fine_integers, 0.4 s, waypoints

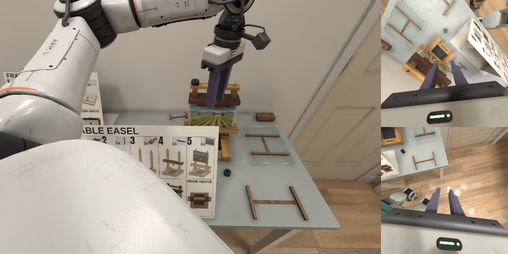R 347 -237 323, 32 14 -94, 39 -92 0, 28. L 476 304 280, -1 7 -100, -100 -9 1, 41. Base. Head 46 43. Camera 128 59 556, 51 52 -68, 72 -70 0
34738,-23652,32342,-29642,-6008,-5270,2754,47576,30400,28045,-22850,20948,842,4060,0,0,0,7975,7510

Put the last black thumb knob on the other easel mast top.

34734,-23629,32356,-29641,-6010,-5274,2754,47152,28652,25883,-25881,17339,1193,4060,-4,4,3,7953,7516
